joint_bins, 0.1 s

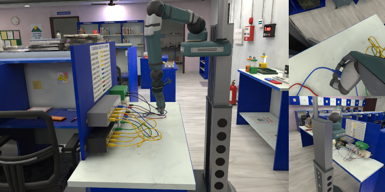R joints -41 70 116 -4 -62, 295 176 100, 11 -61 -79, -20 76 -62, 4, tips 18 33 107, 19 58 109, 6 45 63. Torso joints 928. Base. Camera 282 1582 546, 7 -97 -24, -100 -7 -3

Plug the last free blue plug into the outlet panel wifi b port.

138 128 135 107 158 1 128 128 128 128 128 128 128 128 128 128 128 128 128
